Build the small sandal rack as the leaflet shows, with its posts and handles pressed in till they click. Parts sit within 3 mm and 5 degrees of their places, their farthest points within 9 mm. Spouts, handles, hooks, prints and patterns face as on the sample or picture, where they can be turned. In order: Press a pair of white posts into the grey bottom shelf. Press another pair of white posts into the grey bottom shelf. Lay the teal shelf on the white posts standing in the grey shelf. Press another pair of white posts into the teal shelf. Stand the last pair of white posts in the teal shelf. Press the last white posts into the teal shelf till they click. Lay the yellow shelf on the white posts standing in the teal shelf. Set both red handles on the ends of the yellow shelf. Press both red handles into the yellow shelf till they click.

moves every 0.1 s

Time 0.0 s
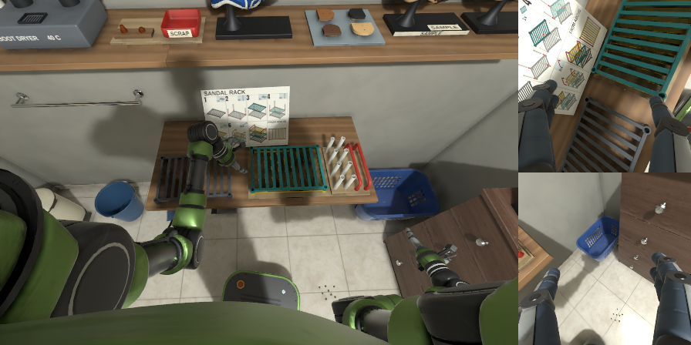C561 R658715289551566554569505428126t500425646i512574647m488574647e559657234 L482691376532579553534543416126t500575645i512426647m488426647e451653277

R499499499t500501500i500499500m500499500 L499499499t500499500i500501500m500501500
R498500502t500509500i500491500m500491500 L501500500500499500500t500491500i500509500m500509500
R495500506499499501500t500512500i500488500m500488500 L503500501500498500500t500488500i500512500m500512500
R490501515497498503500t500511500i500489500m500489500 L508502504500495499500t500489500i500511500m500511500
R483502526494496504500t500510499i500490499m500490499 L513503507500492499500t500489500i500511500m500511500
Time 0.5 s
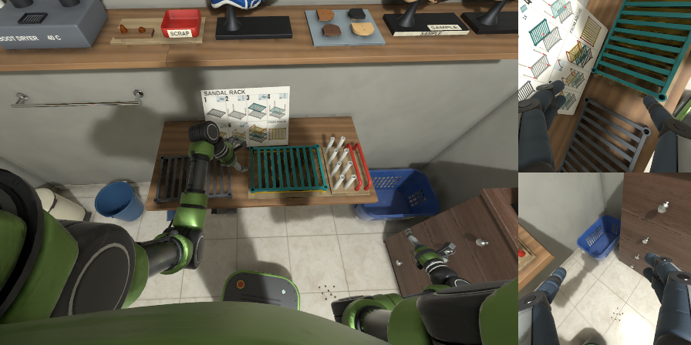C561 R657716291550568554570505429109t500436646i512562647m488562647e559657234 L484691377531579553535542417110t500564646i512437647m488437647e451653277

R475502536492495505500t500511500i500489500m500489500 L518504510499489498500t500489500i500511500m500511500
R468501543491495506500t500511500i500489500m500489500 L523505511499486498500t500489500i500511500m500511500
R462500546490495506500t500512500i500488500m500488500 L526506511498485497500t500489500i500511500m500511500
R459499546490495506500t500511500i500489500m500489500 L528506510498484497500t500489500i500511500m500511500
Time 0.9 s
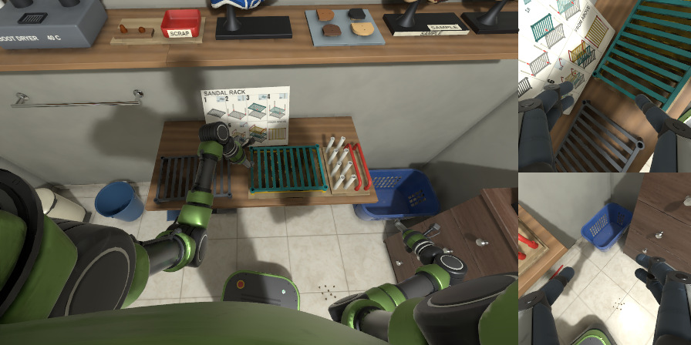C561 R647717304543576549573502432085t500449646i512550647m488550647e558657234 L491693381524579556548540422085t500552646i512449647m488449647e453653279

R456498545491495505500t500511500i500489500m500489500 L528506508498484496500t500489500i500511500m500511500
R454496543492495504500t500511500i500488500m500488500 L529505506498485495500t500489500i500512500m500512500
R452494541493496503500t500511500i500488500m500488500 L530505504498485495500t500489500i500512500m500512500
R450493538493496502500t500512500i500488500m500488500 L530505503497485495500t500488500i500512500m500512500
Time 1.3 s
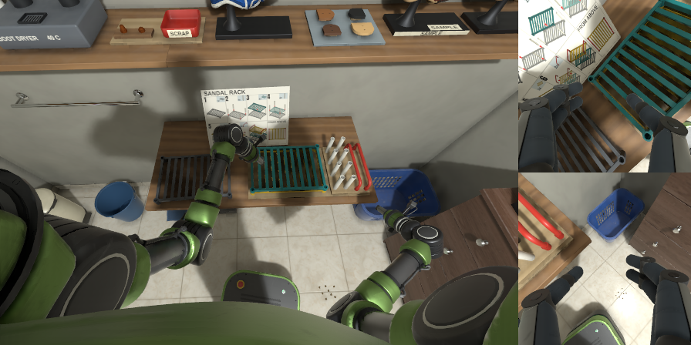C561 R632716319536583542577499436058t500462646i512537647m488537647e557657234 L500695384517580558563536431059t500539646i512463647m488463647e456652280

R449492536494497502500i500493500m500493500 L530505502497485494500t500488500i500512500m500512500
R447491534495497502500t500514497i500489498m500489498 L531505500496485494500t500486497i500511498m500511498
R446490532496497502500t500504500i500496500m500496500 L531505498496486493500t500496500i500504500m500504500
R445489529497497501500t500513497i500490498m500490498 L532505497496486493500t500487497i500510498m500510498
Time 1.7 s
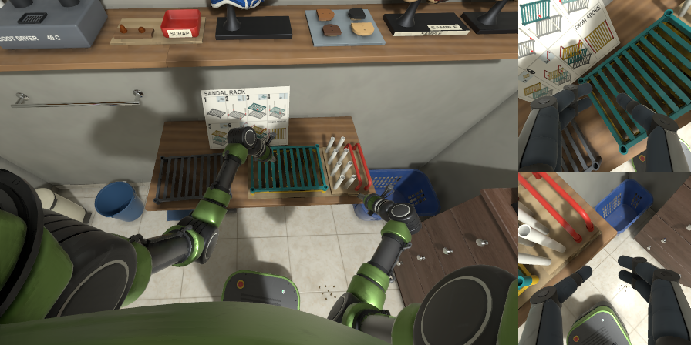C561 R615714332533587537579496439034t500475644i512526646m488526646e557657233 L511697384512582557577528443033t500525645i512475646m488475646e460651282

R444488526498498501500t500526489i500479493m500479493 L532505495496486493500t500502501i500500501m500500501
R442487524499498501500t500498501i500500501m500500501 L532505494495486493500
R441486521500498501500i500506502m500506502 L532505492495487492500i500496501m500496501
R441486519500497502500 L533504492494487492500
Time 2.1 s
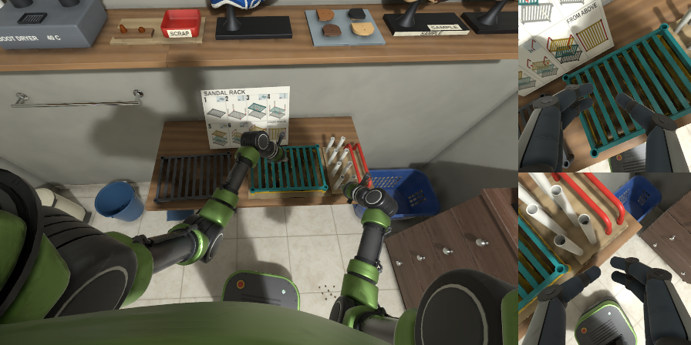C561 R596710341532588536580495440022t500481644i512520646m488520646e556657232 L522699382510584554587519455033t500526645i512476647m488476647e463650282

R440486516 L533504490494487492500
R440486514501498502500 L533504489494487492500
R442486511502498502500 L531504488494488492500
R447487507502498503500 L529503489495490492500
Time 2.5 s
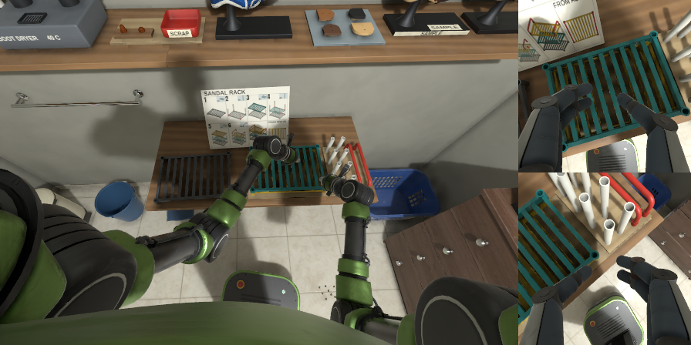C561 R576705346530588537582497442035t500474646i512525647m488525647e557656231 L533701379510587549594508468035t500527645i512474647m488474647e467649283

R457489504 L524502490496492494500
R469492502501498502500 L517501493497494495500
R481494501 L510501495
R491496500501499501500 L504500497
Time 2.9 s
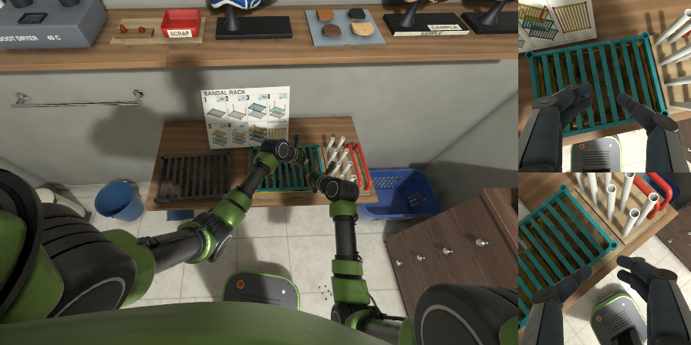C561 R564702348527588539583499444035t500473646i512525647m488525647e557656230 L540702376511588546597501475035t500527645i512474647m488474647e469649283

R496498500
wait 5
L499499499
R500499498
hold
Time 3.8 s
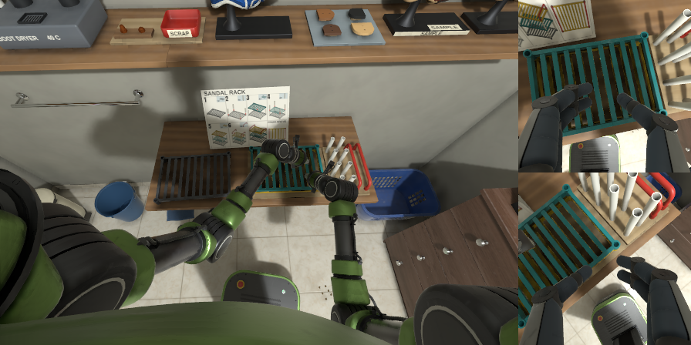C561 R564702348526588539583500444035t500473646i512525647m488525647e557656230 L540702376511588546597500475035t500527645i512474647m488474647e469649283

L499499498
R499499499
hold
hold
B501500499
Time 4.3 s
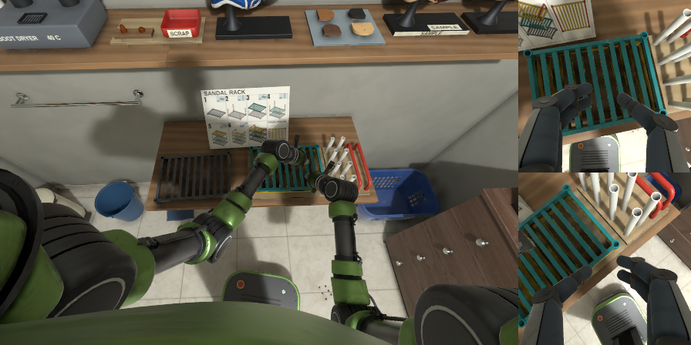C561 R563702348526588539583500444035t500473646i512525647m488525647e557656230 L540702376511588546597500475035t500527645i512474647m488474647e469649282

B507502490
B519506476
B531509461
B541510449
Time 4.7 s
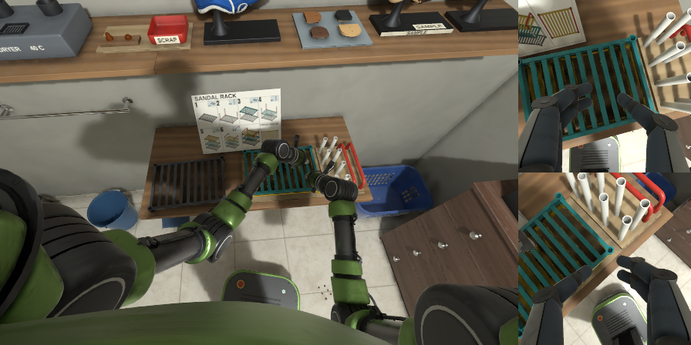C561 R563701350526588540583501444035t500473646i512525647m488525647e557657234 L540701377511588546597500475035t500527645i512474647m488474647e469649286

B547511441
B549512439
B547512441
L501498497500500500500 B541511447
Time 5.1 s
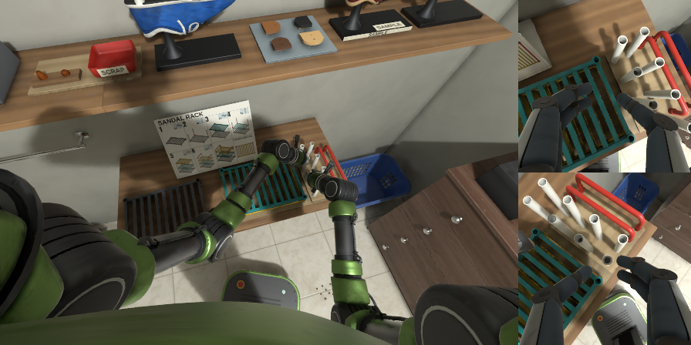C562 R564702348526588539583500444035t500473646i512525647m488525647e558656229 L541703375511588545597500475035t500527645i512474647m488474647e470649281

B532508458
B521505472
L500497495 B509502487
hold
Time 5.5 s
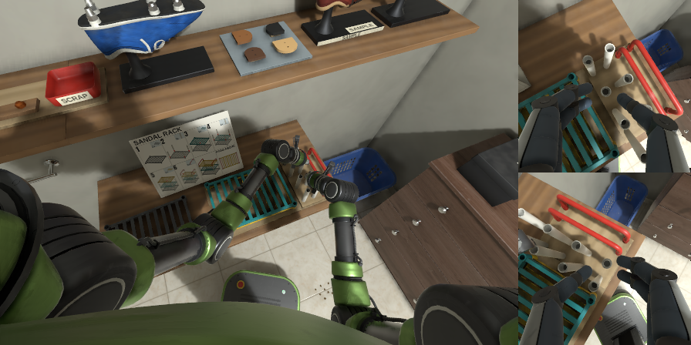C562 R563702347526588539583500444035t500473646i512525647m488525647e557656227 L540702374511588545597500475035t500527645i512474647m488474647e468649280

hold
hold
hold
hold
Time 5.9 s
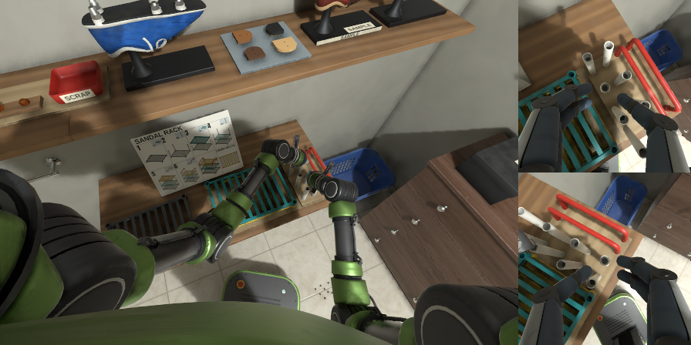C561 R563702349526588539583500444035t500473646i512525647m488525647e557657231 L540702376511588546597500475035t500527645i512474647m488474647e469649284

hold
hold
hold
L499498497
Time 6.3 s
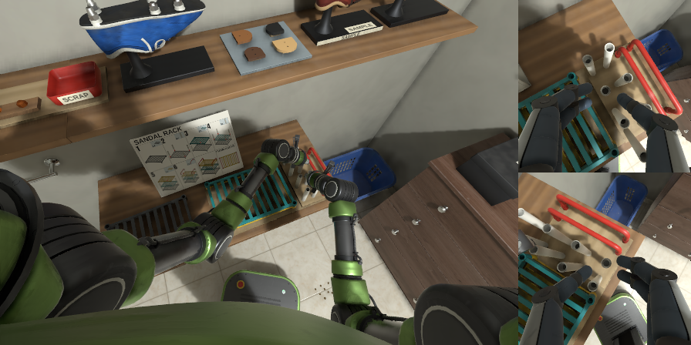C561 R563702348526588539583500444035t500473646i512525647m488525647e557656229 L540702376511588545597500475035t500527645i512474647m488474647e469649282

hold
hold
hold
R501504501 L500504501
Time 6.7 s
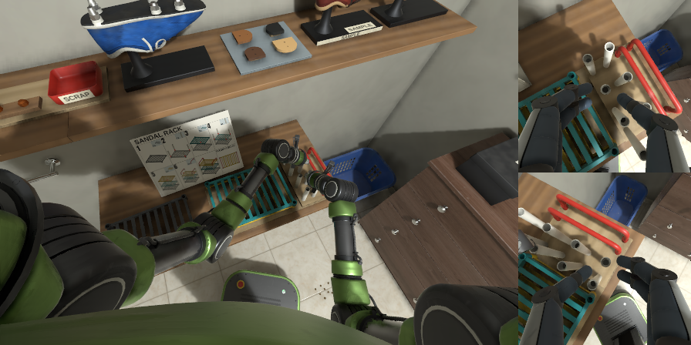C561 R563702348526588539583500444035t500473646i512525647m488525647e557656230 L540702376511588546597500475035t500527645i512474647m488474647e469649283

R502509502 L501509503
R504519505 L503519506
R506526508500500500500 L504526509
R505530506 L503531507
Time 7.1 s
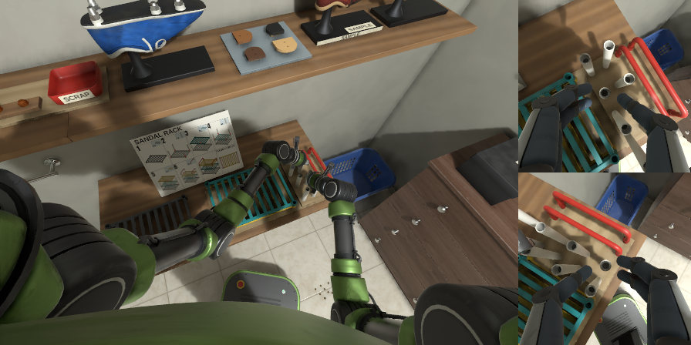C561 R565707350526588539583500444035t500473646i512525647m488525647e557657232 L541707378511588546597500475035t500527645i512474647m488474647e470648285

R503529503t500505500i500496500m500496500 L501529504t500496500i500505500m500505500
R501524500t500512500i500488500m500488500 L499524500t500488500i500512500m500512500
R500517499t500510500i500491500m500491500 L499517499t500488500i500512500m500512500
R499510499t500512495i500490497m500490497 L499509499t500489496i500509497m500509497
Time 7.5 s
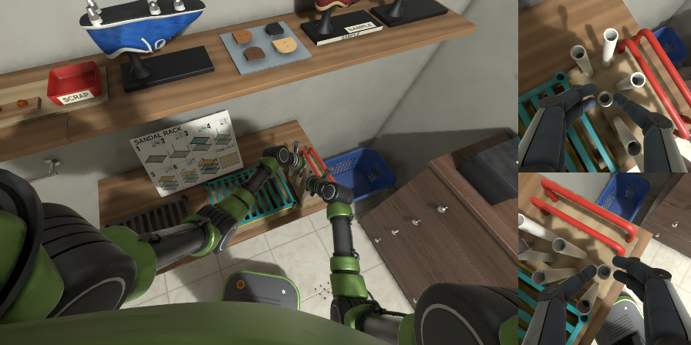C561 R566716350526588539583500444019t500482646i512518647m488518647e557657233 L542716379511588545597500475018t500518646i512483647m488483647e472646287

R499504499t500503500i500497500m500497500 Lt500498500i500503500m500503500
Rt500511496i500492497m500491497 Lt500490496i500508497m500509497
Rt500525487i500481492m500478491 Lt500477489i500518493m500520492
Rt500538473i500469483m500467482 Lt500464476i500529484m500531483
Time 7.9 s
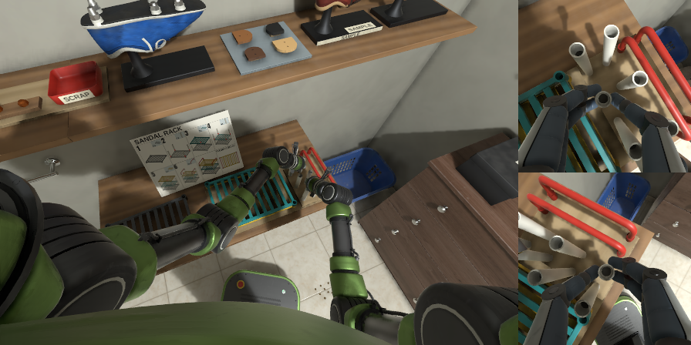C561 R566717351526588539583500444011t500487644i512513645m488516646e557657234 L542717379511588546597500475011t500514644i512487646m488485646e472646288

Rt500534478i500473486m500469484 Lt500468480i500525487m500528485
R499496500t500527484i500479490m500473487 L500495499t500475487i500520491m500524489
R499490500t500525486i500482491 L500489499t500477488i500519491
R499479500t500528483i500479489m500471485 L500478499t500473485i500522489m500526487
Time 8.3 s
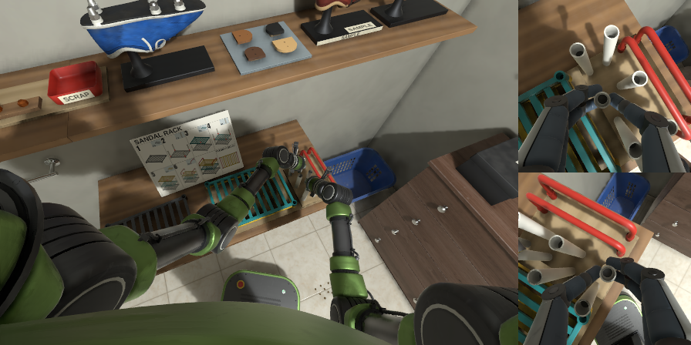C561 R566717351526588538583500444008t500488643i512511645m488516646e557657234 L542716379511588545597500475009t500513643i512488646m488485646e472646288

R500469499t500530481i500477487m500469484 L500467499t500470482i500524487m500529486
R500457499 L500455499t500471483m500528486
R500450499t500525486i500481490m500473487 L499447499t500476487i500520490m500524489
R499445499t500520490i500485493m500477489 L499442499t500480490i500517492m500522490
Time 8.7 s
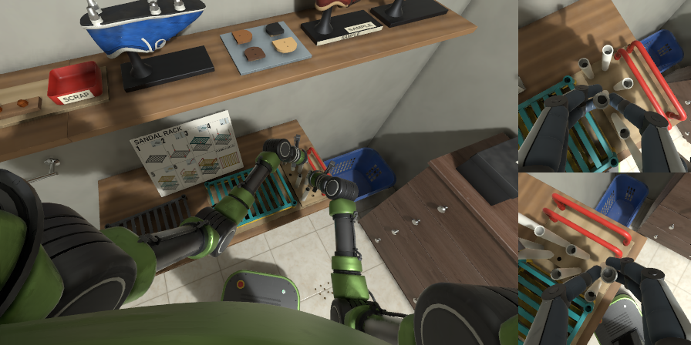C561 R566704351526588539583500444008t500489643i512510645m488516646e557657233 L542703379512588546597500475009t500512643i512488645m488485646e471647286

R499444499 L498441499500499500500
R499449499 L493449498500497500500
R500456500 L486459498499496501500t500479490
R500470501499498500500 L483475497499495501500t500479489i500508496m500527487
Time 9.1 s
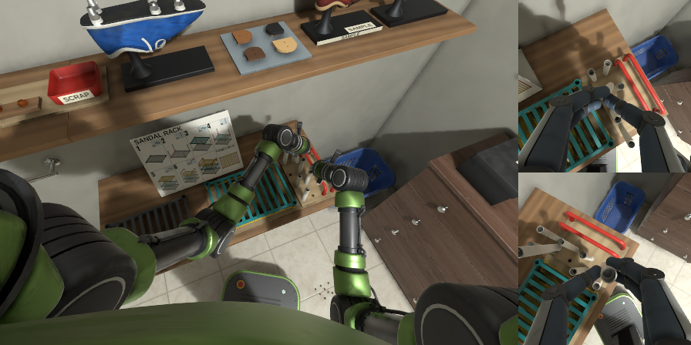C561 R566687351526588539583500444008t500488643i512511645m488516646e557657235 L540686379510588546597500478000t500503639i512498641m488496642e470648285

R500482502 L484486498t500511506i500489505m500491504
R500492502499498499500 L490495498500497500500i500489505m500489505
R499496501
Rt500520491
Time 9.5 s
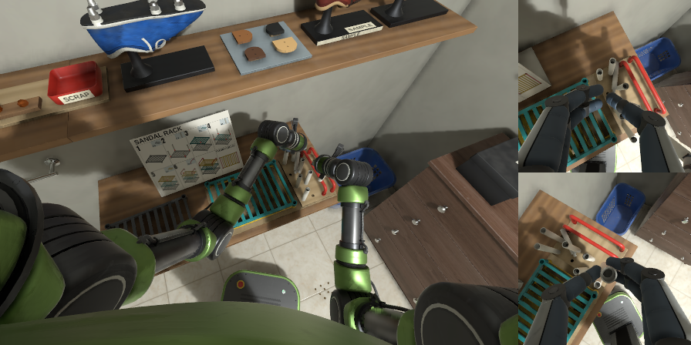C561 R566682352526589539584499446008t500488643i512511645m488516646e558656237 L536682378508589546598500481006t500512645i512489646m488489646e469648284

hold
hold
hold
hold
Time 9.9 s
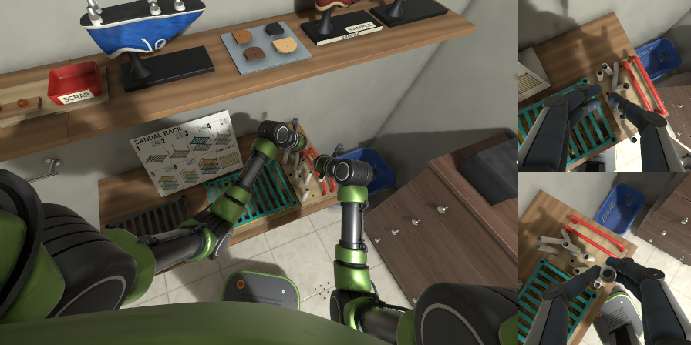C561 R566682352526588539584499446008t500488643i512510645m488516646e558656238 L536682378508589546598500482010t500514645i512487646m488487646e469648284

Rt500519491i500486493m500478490
hold
R501499498t500518492 L500500498t500509500i500492500m500492500
R502498496 L501503495500502500500t500513500i500487500m500487500
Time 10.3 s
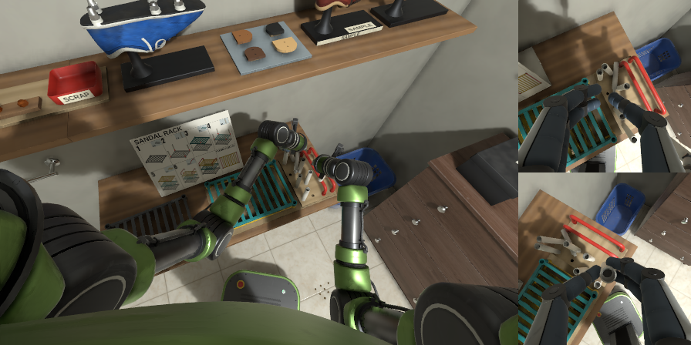C561 R566682352526588539584499446008t500488644i512510645m488516646e558656238 L536683378508589546598500481012t500515645i512486646m488486646e469649284

R506495493i500487493 L505509490500504500500
R511492488 L509516483500506500500
R517489483t500517492 L513524476500508500500
R522487478i500487494 L517532468500511499500
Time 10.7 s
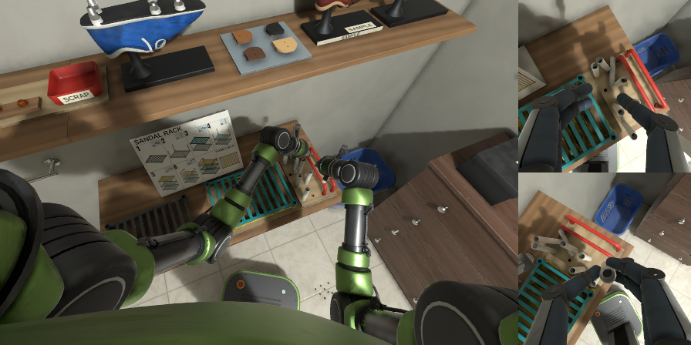C561 R569680348526589539584499446009t500488644i512511645m488516646e558657235 L539687374511589545597501476035t500526645i512475646m488475646e468650281

R524486477 L519535465501512499500
R522486478t500519491i500486493 L518534467501512499500
R519488482 L515527473501510500500
R513491487 L510520481500507500500
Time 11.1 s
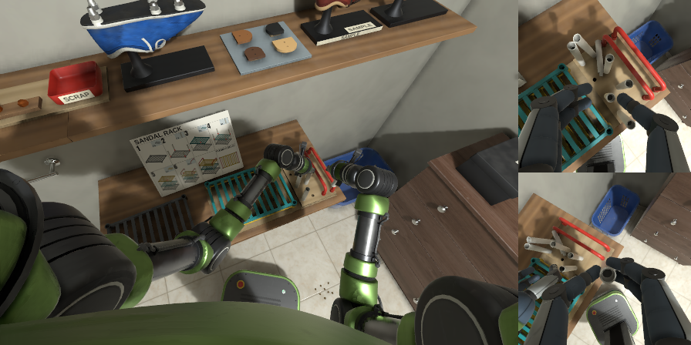C561 R577676342526588539584499446009t500488644i512511645m488516646e557657232 L545699363517588544593500463035t500527645i512474646m488474646e467651276

R508495491 L506512488500505500500
hold
hold
hold
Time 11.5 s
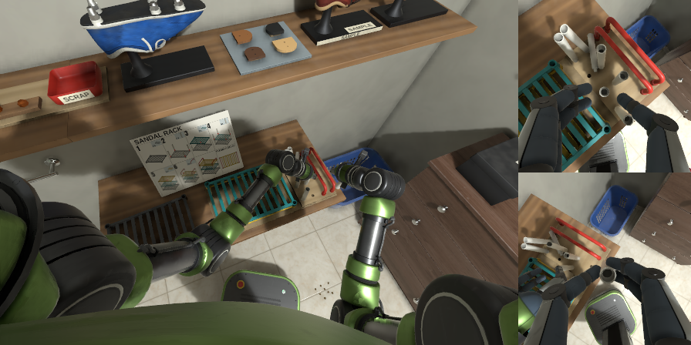C561 R579675339526589539584499446009t500488644i512511645m488516646e556656231 L547702360519588543591500459035t500527645i512474646m488474646e467652275

hold
L500503500
L501509502
Rt500518492m500477489 L502519504
L502528506
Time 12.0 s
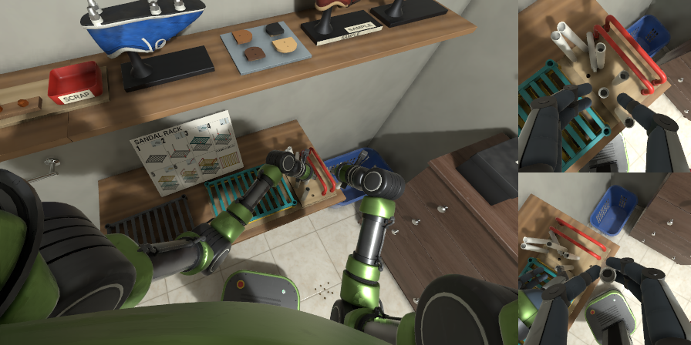C561 R579675339526588539584499446009t500488644i512510645m488516646e556656231 L547705361519588543591500459035t500527645i512474646m488474646e467651276

L501530505
L501528502t500496500i500503500m500504500
L500523500t500489500i500511500m500511500
L499517499t500489500m500511500
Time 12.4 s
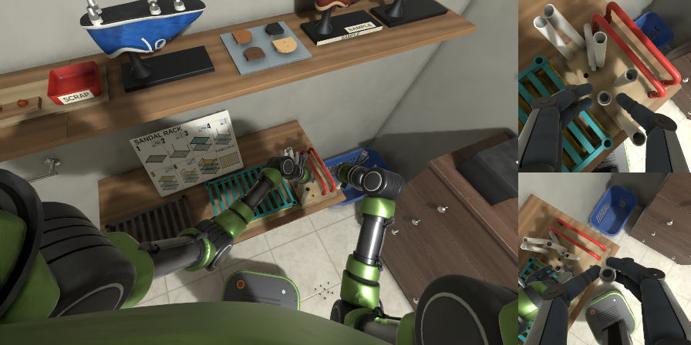C561 R579675339526589539584499446009t500488644i512510645m488516646e556656231 L548715362519588543591500459029t500523645i512477646m488477646e469650278

L499510499t500493500i500507500m500507500
Lt500489496i500508497m500509497
Lt500497500i500502500m500503500
Lt500488495i500509497m500509497
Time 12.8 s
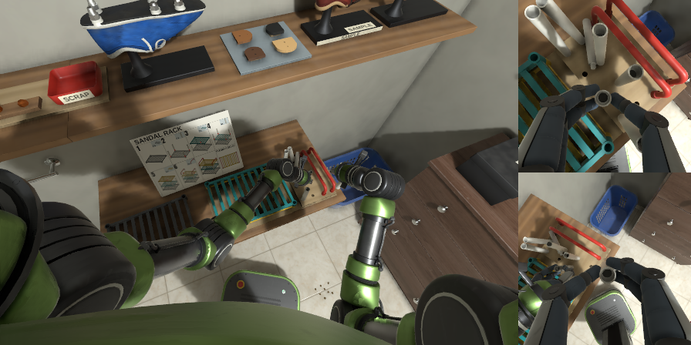C561 R579675339526588539584499446009t500488644i512510645m488516646e556656231 L548717362519588543591500459013t500515644i512485646m488485646e469650279

Lt500474485i500521491m500522490
L499499499t500461471i500533482m500533481
L499495499t500464475i500530483m500531482
R499500500 L500488499t500466477i500530484
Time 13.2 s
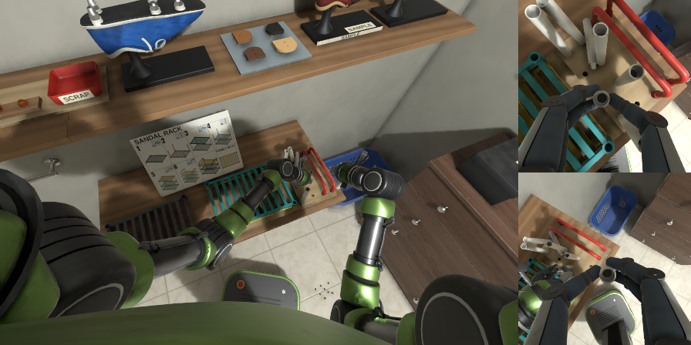C561 R579675339526589539584499446009t500488644i512510645m488516646e556656231 L548717362519588543591501459009t500511643i512486645m488485646e469650278

R498502501500499500500 L500478499m500532482
R498504502 L500468499i500530483
R497506503 L500457499
R496507504500498499500 L499448499
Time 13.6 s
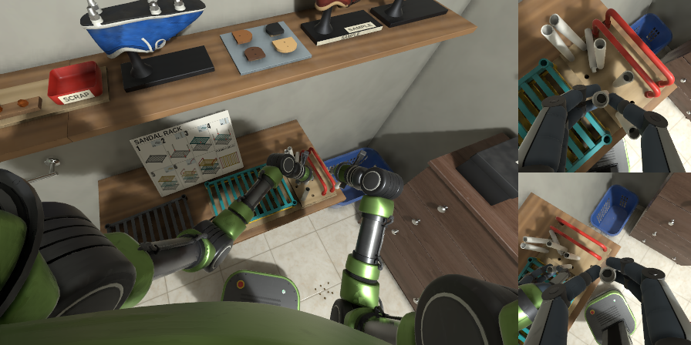C561 R578676340526589539585499447009t500488644i512510645m488516646e557656231 L548708363519588543591500459009t500511643i512486645m488486646e468651277

R495508505 L498443499
R495509506499497499500 L495442500500498500500
R495510506t500517493 L484448501499494500500
R495509506499498500500 L473457503499490501500
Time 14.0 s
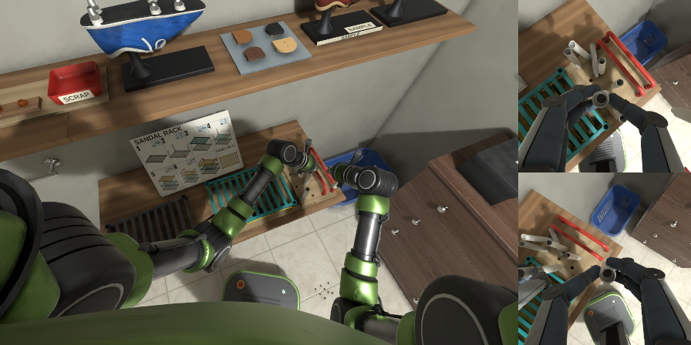C561 R577679343525589539586498449009t500488644i512510645m488516646e557657233 L546689363518588543592500461009t500511643i512486645m488486646e468651277

R495507504500498500500 L464472505499488501500
R496505503 L463485505500487501500
R497503502500499500500 L469495504500489501500
R498502501 L478499502500492501500
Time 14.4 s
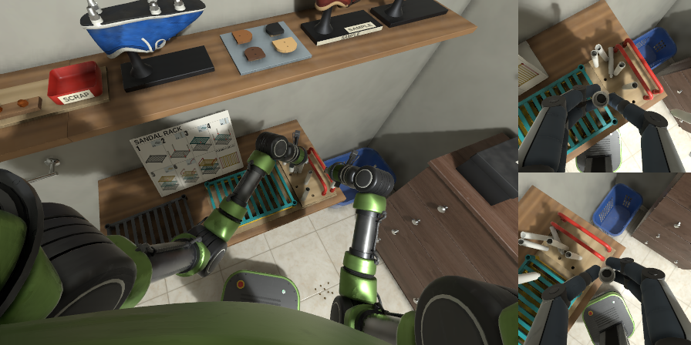C561 R576682344525589539587498450009t500487644i512510644m488515646e557657233 L535682365511589545597501474009t500511643i512486645m488486646e464652275

L488499501
Lt500467479i500531483m500532482
R500500499
hold
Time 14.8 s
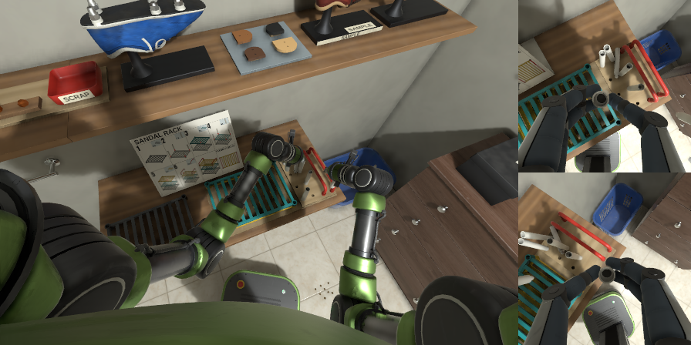C561 R576682345525589539587498451009t500487644i512510644m488515646e557657234 L532682365509589545597501477009t500511643i512486645m488486646e463653274

hold
Rt500516493i500487494
B499503503
B496510513
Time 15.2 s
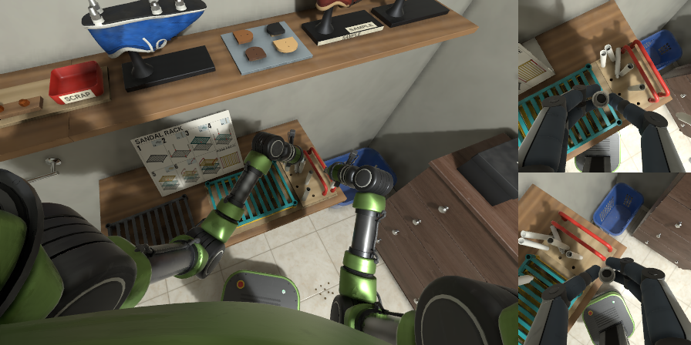C561 R575683344524589539587498451009t500487644i512510644m488515646e557657233 L531682365509589545597502477009t500511643i512486645m488486646e463653274

Lt500468480 B492521526
B488532540
B484542552
B481549561
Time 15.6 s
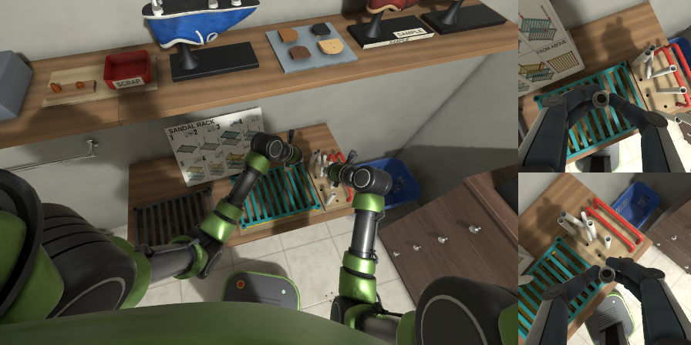C561 R574683344524589539587498451009t500487644i512510644m488515646e558656232 L530682365509589545597502478009t500512643i512486645m488486646e465653274

B479554567
B477556572
B476557573
B476556571
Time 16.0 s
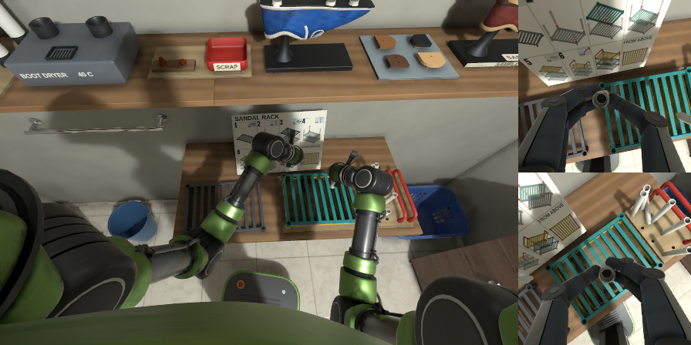C561 R576682344525589539587497451009t500487644i512510644m488515646e561656231 L532682365509589545597501477009t500512643i512486645m488486646e468653274

R501499498 B478552567
B481546560
B485539551
B489531539
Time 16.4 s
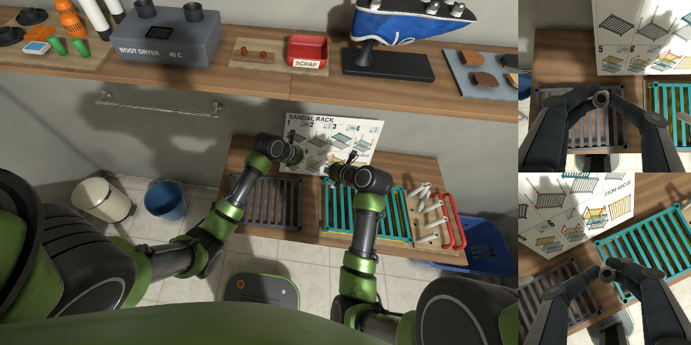C561 R577682345525589539587497450009t500487644i512510644m488515646e562657233 L533682365510589545597501477009t500512643i512486645m488486646e468653275

B493521526
B497509512
hold
hold
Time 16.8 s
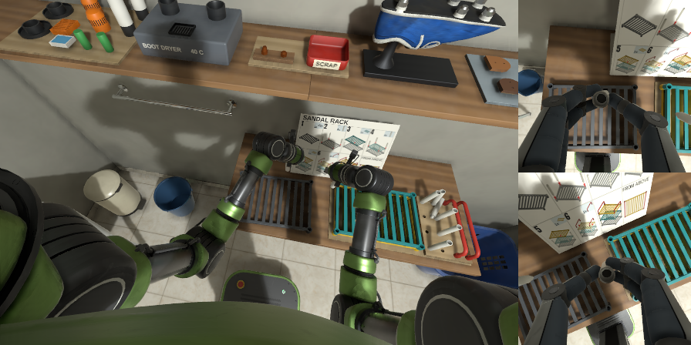C561 R577682345525589539587497450009t500487644i512510644m488515646e558657234 L533682365509589545597501477009t500512643i512486645m488486646e464653274

hold
Lt500469481i500531482m500533481
hold
hold
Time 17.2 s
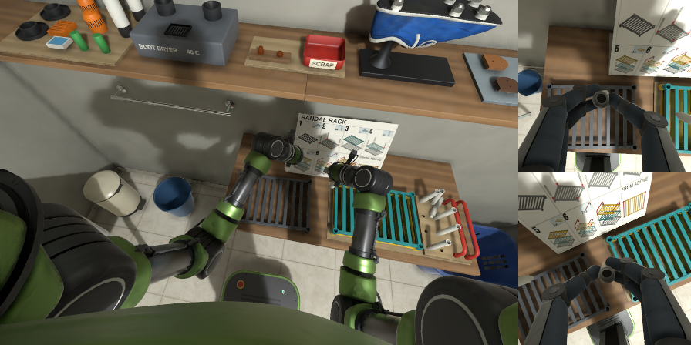C561 R576682344524589539587498451009t500487644i512510644m488515646e557657233 L532682365509589545597501477009t500512643i512486645m488486646e463653274

hold
hold
hold
hold
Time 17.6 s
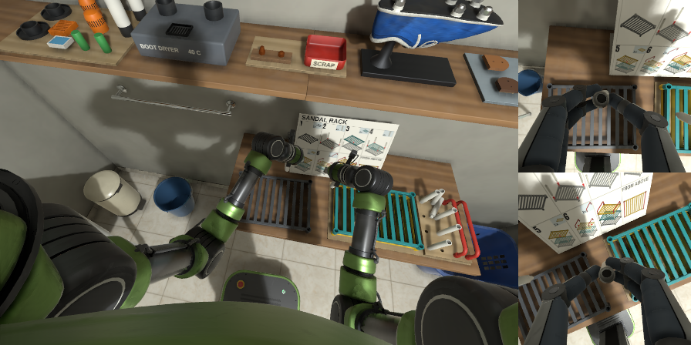C561 R576682345525589539587498451009t500487644i512510644m488515646e557657234 L532682365509589545597501477009t500512643i512486645m488486646e463653274

hold
hold
R498501500 L494501499500498500500
R497504502500499500500 L488505500500496500500
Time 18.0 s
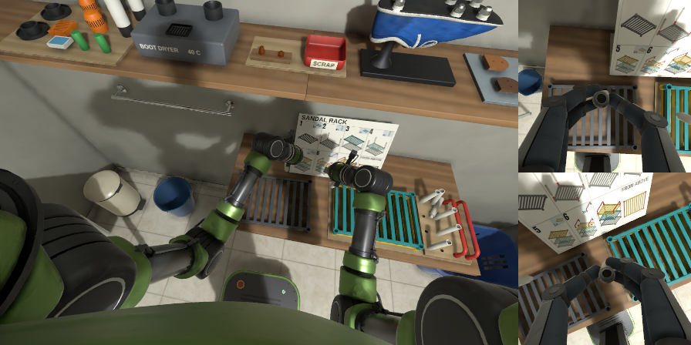C561 R576683345525589539587498451009t500487644i512510644m488515646e557657234 L531683365509589545598502478009t500512643i512486645m488486646e463653274

R495509505499498500500 L478511502499493501500
R493514508498497501500 L467516504499489501500
R490520512497495501500 L455523505499485502500
R487526516497494501500 L446527506499481503500
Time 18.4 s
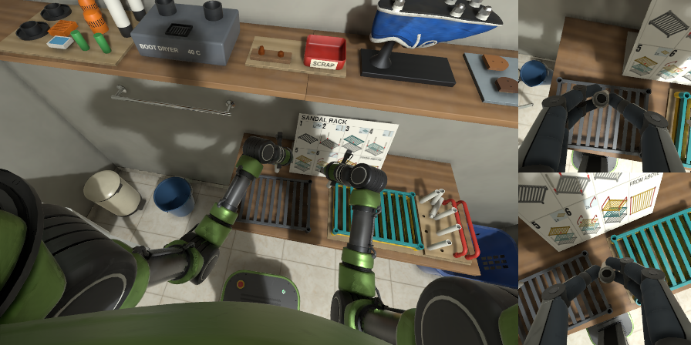C561 R573688348522590537589497454009t500487644i512510644m488515646e558657236 L520689367501590544600503492009t500512643i512486645m488486646e460654271

R484531519497493502500 L440530507499479503500
R483534520496493502500 L438531507499479503500
R484534520496492502500 L438532507498479503500
R485532519496493502500t500519492i500485493m500475487 L440530507498479503500
